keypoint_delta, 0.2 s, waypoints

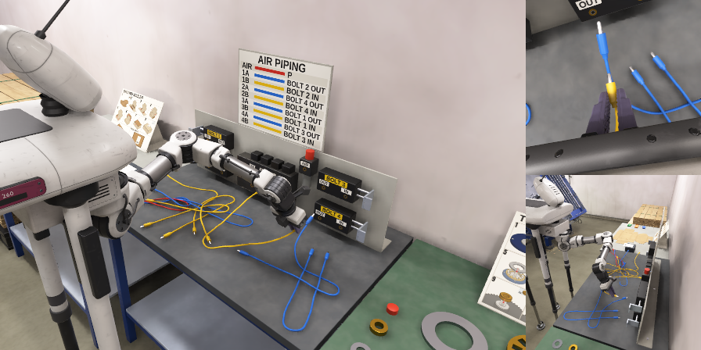R 139 750 1073, 33 87 37, 74 1 -68, 12. Base. Camera 1705, 2 46 89, 100 -4 0

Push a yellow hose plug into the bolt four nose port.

R555504502508500493491500509 B500500500
